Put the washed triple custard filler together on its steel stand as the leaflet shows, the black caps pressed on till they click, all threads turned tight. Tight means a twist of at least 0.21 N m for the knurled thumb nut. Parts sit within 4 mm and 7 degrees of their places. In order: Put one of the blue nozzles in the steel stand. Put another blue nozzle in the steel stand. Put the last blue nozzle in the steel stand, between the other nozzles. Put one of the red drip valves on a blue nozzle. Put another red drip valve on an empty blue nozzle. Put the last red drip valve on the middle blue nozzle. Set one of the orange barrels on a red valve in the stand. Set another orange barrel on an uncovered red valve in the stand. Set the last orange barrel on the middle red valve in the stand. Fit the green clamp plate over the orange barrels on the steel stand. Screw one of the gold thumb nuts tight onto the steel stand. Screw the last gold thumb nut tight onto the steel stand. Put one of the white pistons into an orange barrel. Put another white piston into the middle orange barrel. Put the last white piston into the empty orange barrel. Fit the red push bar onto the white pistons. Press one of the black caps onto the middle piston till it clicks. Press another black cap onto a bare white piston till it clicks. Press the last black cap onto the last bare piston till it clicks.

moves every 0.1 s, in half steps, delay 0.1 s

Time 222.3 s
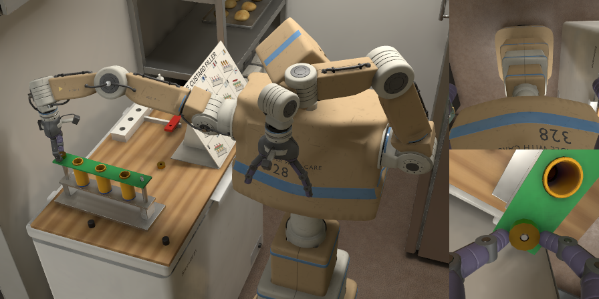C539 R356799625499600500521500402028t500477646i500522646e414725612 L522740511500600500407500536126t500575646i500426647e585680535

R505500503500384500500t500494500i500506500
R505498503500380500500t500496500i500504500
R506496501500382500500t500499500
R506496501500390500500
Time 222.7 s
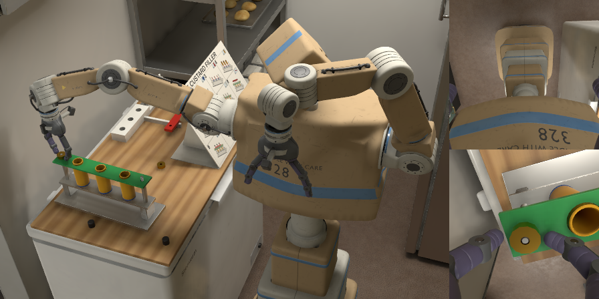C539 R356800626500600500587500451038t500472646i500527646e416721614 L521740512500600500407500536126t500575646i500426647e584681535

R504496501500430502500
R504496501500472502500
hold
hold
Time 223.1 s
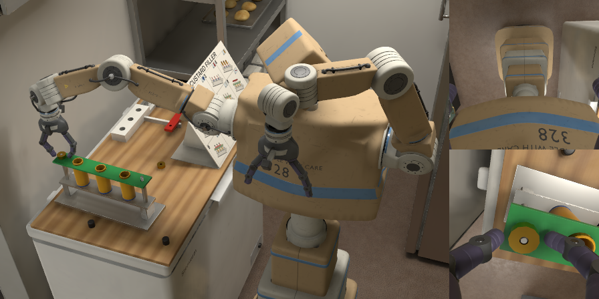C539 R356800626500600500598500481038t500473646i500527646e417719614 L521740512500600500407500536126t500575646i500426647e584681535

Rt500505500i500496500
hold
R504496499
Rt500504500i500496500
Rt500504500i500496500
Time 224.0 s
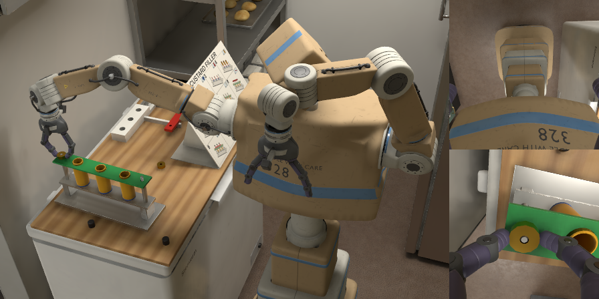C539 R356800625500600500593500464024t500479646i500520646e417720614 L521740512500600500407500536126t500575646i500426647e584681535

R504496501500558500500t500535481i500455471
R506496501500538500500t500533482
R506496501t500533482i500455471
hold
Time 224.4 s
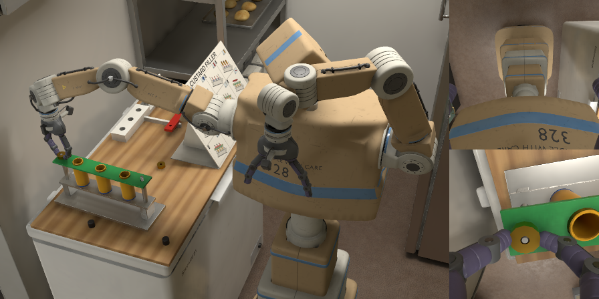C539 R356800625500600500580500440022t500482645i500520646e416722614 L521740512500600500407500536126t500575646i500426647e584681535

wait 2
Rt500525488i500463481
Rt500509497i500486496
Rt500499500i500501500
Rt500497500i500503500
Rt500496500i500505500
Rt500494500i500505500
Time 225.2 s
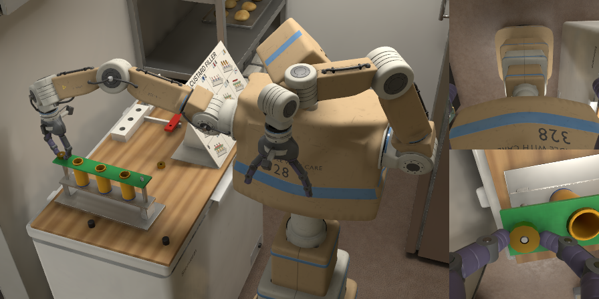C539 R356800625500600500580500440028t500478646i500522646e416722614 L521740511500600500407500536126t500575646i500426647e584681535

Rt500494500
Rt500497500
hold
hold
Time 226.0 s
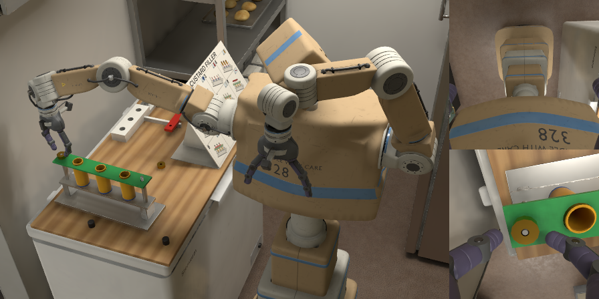C539 R356793626499600500581501441042t500471646i500529647e417719613 L521740511500600500407500536126t500575646i500426647e584681535

R513490544500474500500
R519524565500462500500
R530548578500452500500
R545556577502446500500
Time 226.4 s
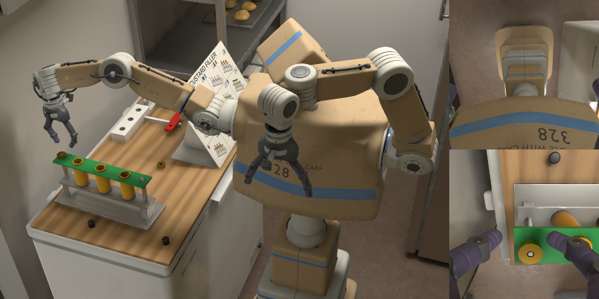C539 R359797638500600500593500463042t500471646i500529647e419719620 L521740512500600500407500536126t500575646i500426647e584681535

R561558570502444500500
R575556561502444500500
R585552551502450500500
R595550543502452500500
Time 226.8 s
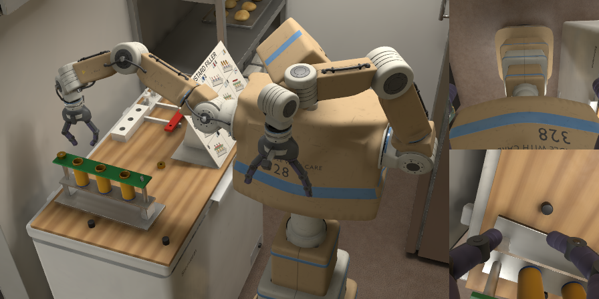C539 R373809651499600500600501501042t500471646i500529647e427717635 L521740512500600500407500536126t500575646i500426647e584681535

R602546532500456500500
R606542523500460500500
R608538513500464498500
R610534509500466498500
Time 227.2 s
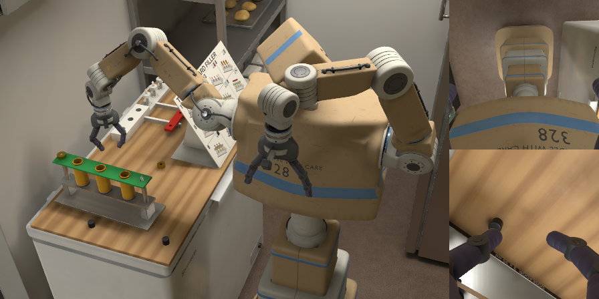C539 R394819656499600500595501531042t500471646i500529647e439712645 L521740512500600500407500536126t500575646i500426647e584681535

R611532505500468500500e549488531
R612530504500470500500e549490531
R610530501500470498500e533490517
R606530500500470498500e513486499
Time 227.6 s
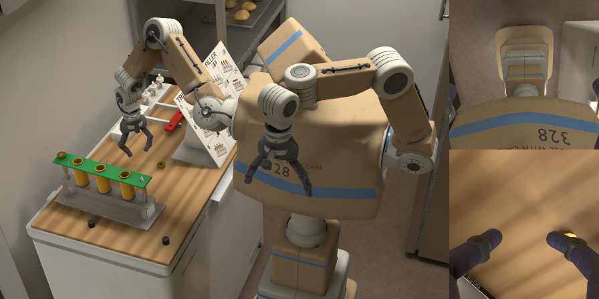C539 R417826657499600500586500552042t500471646i500529647e449709650 L522740512500600500407500536126t500575646i500426647e584680535

R584522502500478500500e497488487
R557514500500486500500e490494488
R531506500500492500500e491500494
R512500501
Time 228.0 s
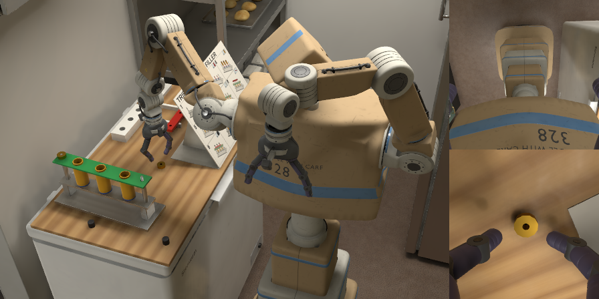C539 R429830657499600500579500562042t500471646i500529647e449707648 L521740512500600500407500536126t500575646i500426647e584681535

hold
hold
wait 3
R500498500
hold
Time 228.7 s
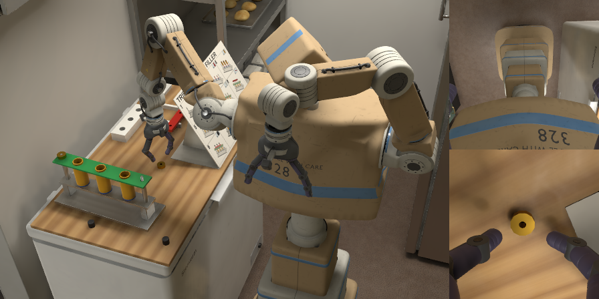C539 R430830657499600500579500562042t500471646i500529647e449707648 L521740512500600500407500536126t500575646i500426647e584680535

hold
hold
R502508500
R502518498
R502530498
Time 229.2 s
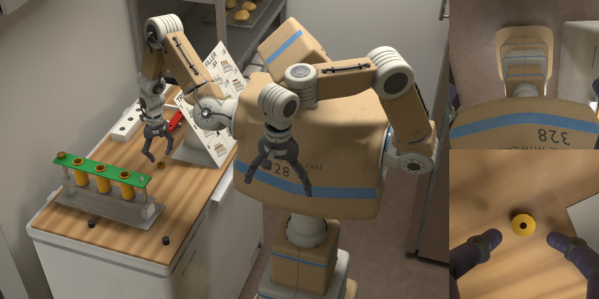C539 R429832657499600500579500562042t500471646i500529647e448709649 L522740512500600500407500536126t500575646i500426647e584680535

R502534498500500498500
R502532498
R502524500500500500500
R502512500
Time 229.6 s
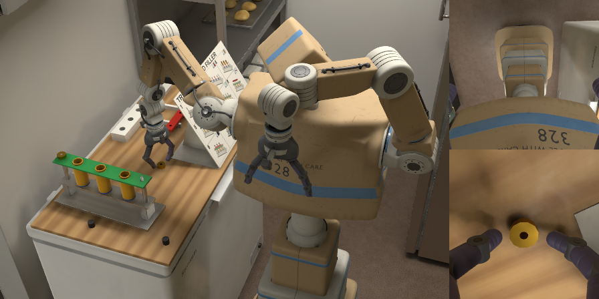C539 R429839656500600500579500562042t500471646i500529647e444715651 L521740512500600500407500536126t500575646i500426647e584680535

hold
hold
R502498498
Rt500504500i500495500
hold
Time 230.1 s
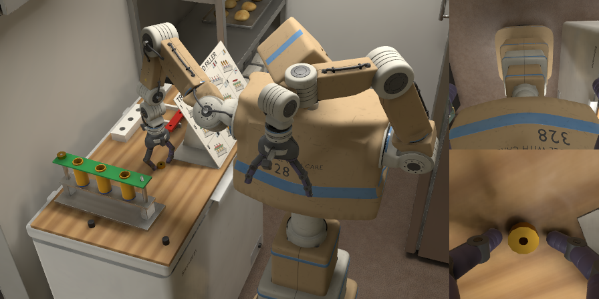C539 R430840656500600500579500562042t500471646i500529647e444715651 L521740512500600500407500536126t500575646i500426647e584680535

Rt500504500i500495500
Rt500504500i500495500
Rt500504500i500495500
Rt500504500i500495500
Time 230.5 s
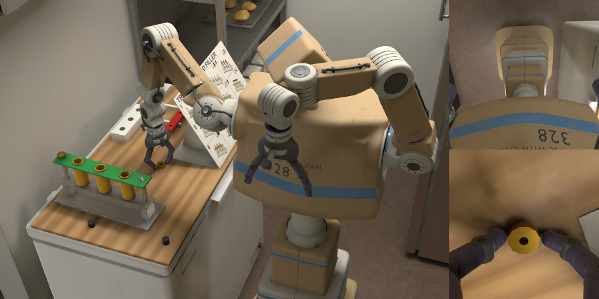C539 R429840656500600500579500562031t500476646i500523647e444715651 L521740512500600500407500536126t500575646i500426647e584680535

Rt500501500i500495500
Rt500506498i500490497
Rt500519492i500472487
Rt500531485i500458474
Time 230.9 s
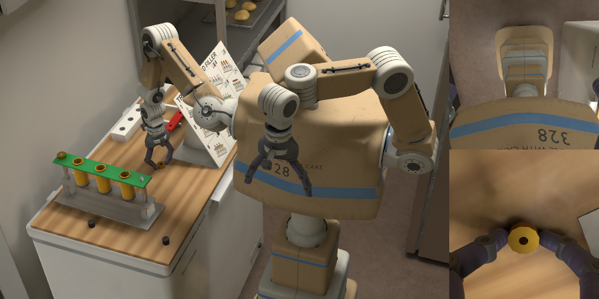C539 R430840656500600500579500562025t500478645i500520646e444715651 L521740512500600500407500536126t500575646i500426647e584680535

Rt500533482i500455470
hold
Rt500532483i500456472
Rt500531484
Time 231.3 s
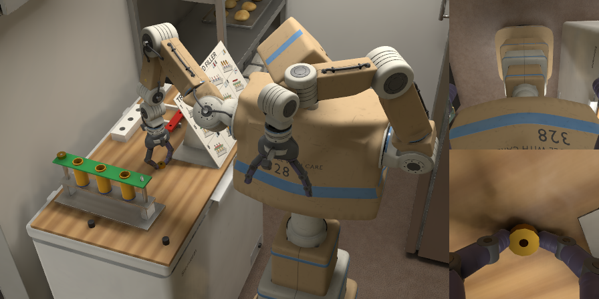C539 R429840656500600500579500562021t500481644i500519645e444715651 L521740512500600500407500536126t500575646i500426647e584680535

hold
R502492500
R502476500
R500456500
R489432494500494500500e507446467
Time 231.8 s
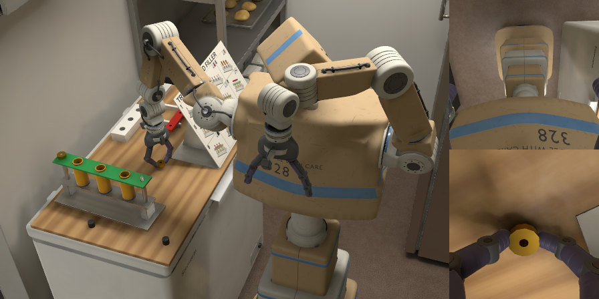C539 R429836656500600500579500562021t500481644i500519645e446712650 L521740512500600500407500536126t500575646i500426647e584680535

R475414484500484500500e491432437
R455414472500474500500e478438422
R439422462498466500500e481452428
R426434455498460500500e484468443
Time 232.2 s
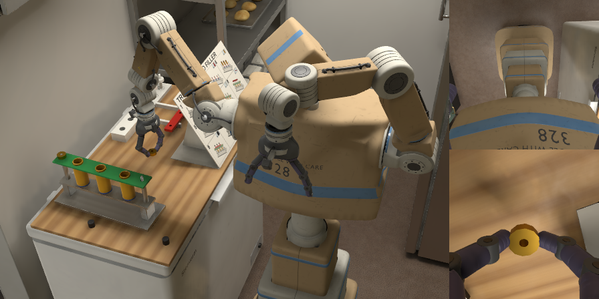C539 R420819651500600500567500574021t500481644i500519645e443698635 L521740512500600500407500536126t500575646i500426647e584681535

R418442452498456500500
R417446449500454500500
R417446447500452502500
R418444445498450502500
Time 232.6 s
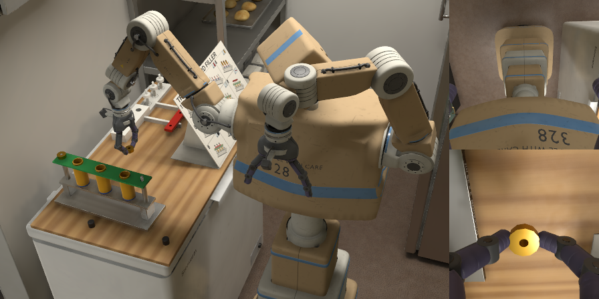C539 R402808640500600501539499592021t500481644i500519645e440694624 L521740512500600500407500536126t500575646i500426647e584680535

R420444444498450500500e481500463
R422442442500448500500
R423442440500446502500
R428440437498446502500
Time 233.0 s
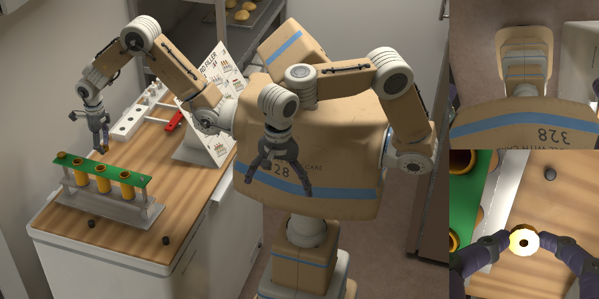C539 R385797628500600501502499600021t500481644i500519645e436693615 L521740512500600500407500536126t500575646i500426647e584681535

R432440434498446502500
R437438433500444502500
R439434430500440502500
R448434427500440500500
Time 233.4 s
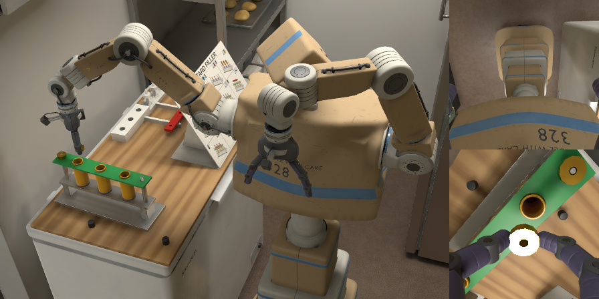C539 R371784614500600501462499593021t500481644i500519645e432694605 L521740511500600500407500536126t500575646i500426647e584681535

R453432424498438500500
R461432422498438500500
R468430420498436502500
R479430418498436502500
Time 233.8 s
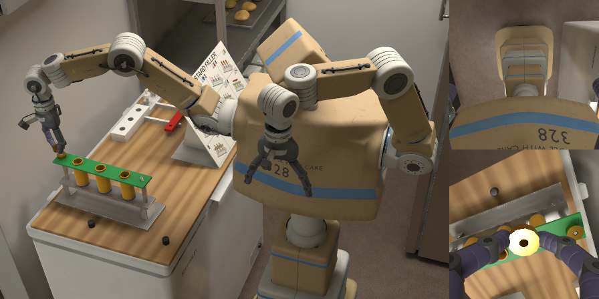C539 R362771597500600500425500566021t500481644i500519645e429697597 L521740511500600500407500536126t500575646i500426647e584681535

R488430414498434502500
R496446413500436500500
R498468414500436500500
R498504422498444500500
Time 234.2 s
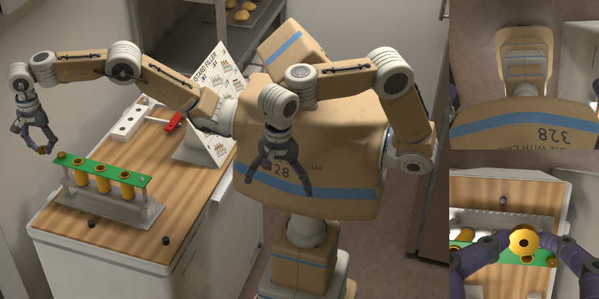C539 R360760578500600501403500525021t500481644i500519645e427700590 L521740511500600500407500536126t500575646i500426647e584681535

R498542440498456500500
R502578462498470500500
R503594476498480500500
R504582491
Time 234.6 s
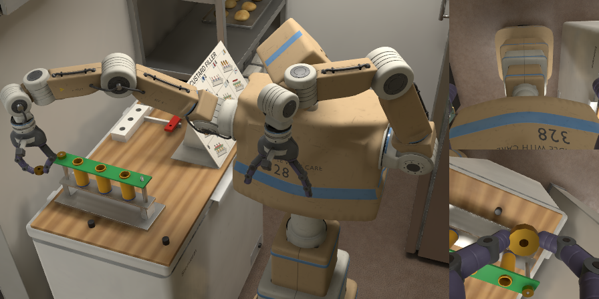C539 R359774569501600501400501500021t500481644i500519645e424705584 L521740512500600500407500536126t500575646i500426647e584681535

R504556499498498502500
R506526501
R506506501
hold
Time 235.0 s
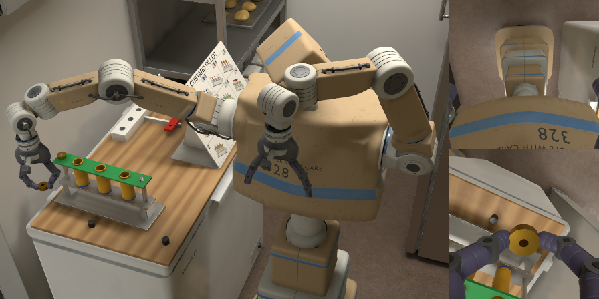C539 R359782568500600500400500499021t500481644i500519645e423707582 L521740512500600500407500536126t500575646i500426647e584680535

hold
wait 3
R505496503
hold
hold
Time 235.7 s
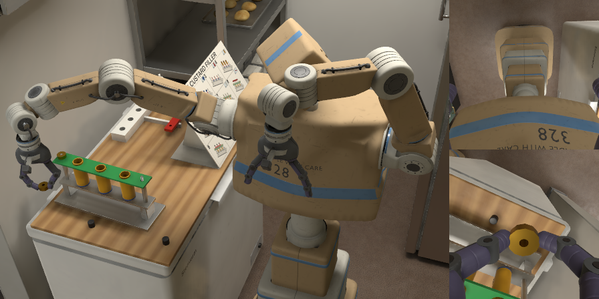C539 R359782568500600500400500499021t500481644i500519645e423707582 L521740511500600500407500536126t500575646i500426647e584681535

hold
B498502500
B492508500
B484517500
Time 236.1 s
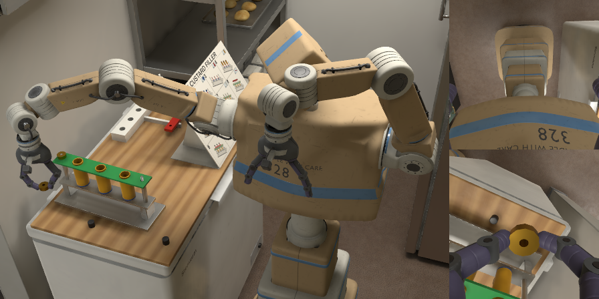C539 R360783569500600500400500499021t500481644i500519645e425706583 L522740512501600500407501536126t500575646i500426647e586680536

R511490504 B476525500
B468533500
B462540501
B458544501
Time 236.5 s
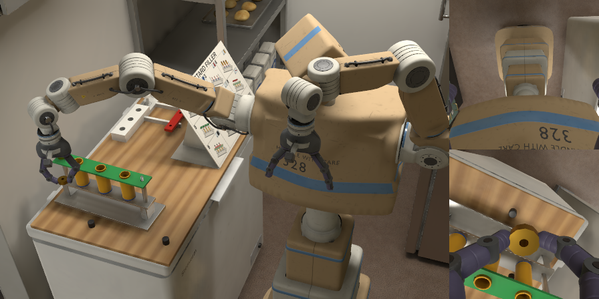C539 R378782576500600500400500499021t500481644i500519645e442705590 L540740519500600500407500536126t500575646i500426647e604680543

B455547500
B453549500
B454547500
B456545501
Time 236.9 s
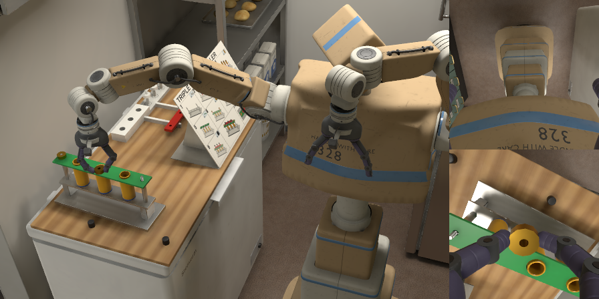C539 R403782586500600500400500499021t500481644i500519645e467706600 L565740530500600500407500536126t500575646i500426647e628680553

B460542501
B466536500
B474527500
B482519500
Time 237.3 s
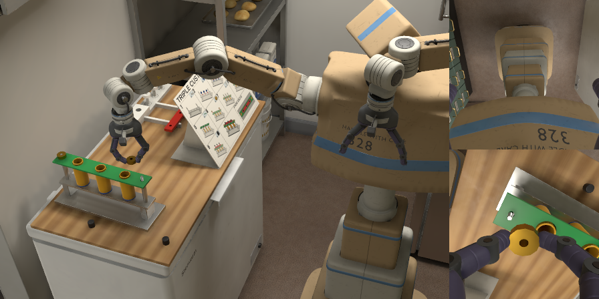C539 R423782594500600500400500499021t500481644i500519645e485707608 L585740537500600500407500536126t500575646i500426647e646681561

B491510500
hold
hold
hold
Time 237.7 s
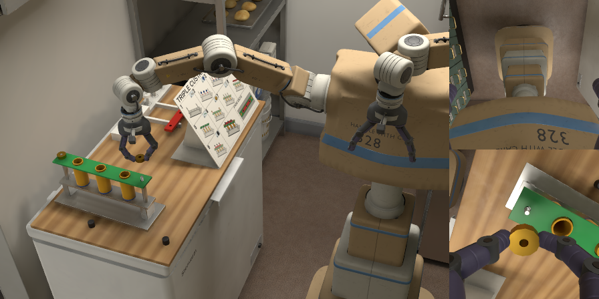C539 R425783595500600500400500499021t500481644i500519645e489707609 L587740538501600500407500536126t500575646i500426647e650681562

hold
R508508502
R504526499498500502500
R502540498
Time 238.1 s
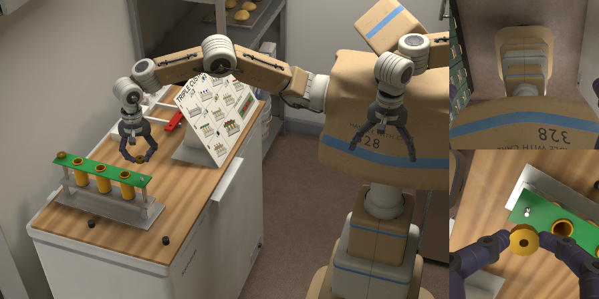C539 R425785595500600500400500499021t500481644i500519645e488708609 L588740539500600500407500536126t500575646i500426647e650680563

R501542496498500502500
R502538498
R504526499
R506510501
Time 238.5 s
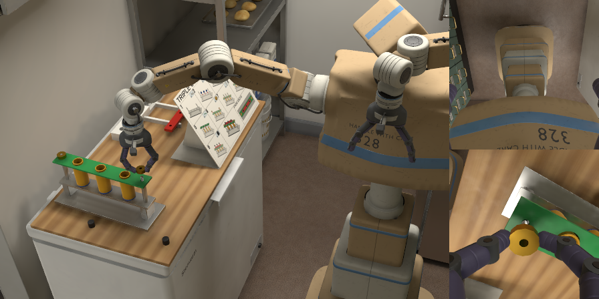C539 R425794594500600499400499499021t500481644i500519645e487711607 L587740539500600500407500536126t500575646i500426647e650681563

hold
R503496503
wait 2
R502500500498500502500
R500504500
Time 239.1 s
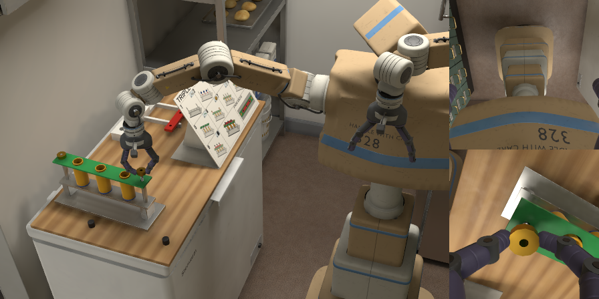C539 R425794594499600499400499499021t500481644i500519645e487711607 L587740539500600500407500536126t500575646i500426647e650681563

R502510500
R504512501
R504512501
R504510501500508500500
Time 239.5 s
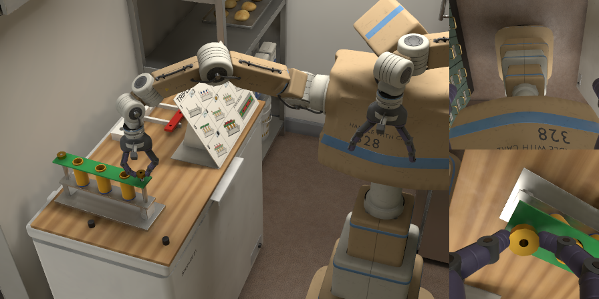C539 R424797594499600498400499499021t500481644i500519645e486712607 L587740539500600500407500536126t500575646i500426647e650681563

R502504502500548500500
R501500504500594500500
R501496504500616502500
R501496506500620502500
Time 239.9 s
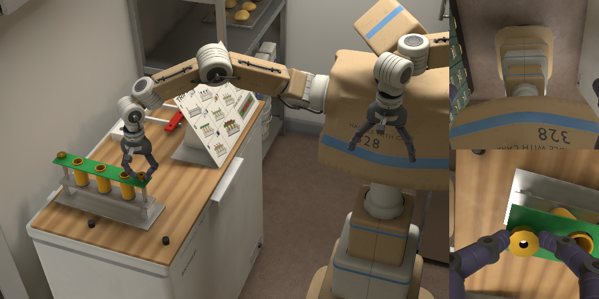C539 R424799594498600498410499543021t500481644i500518645e486712608 L587740538500600500407500536126t500575646i500426647e650681563

R501496506500620500500
R502496509500622500500
R504496509500620500500
R504496509500622500500
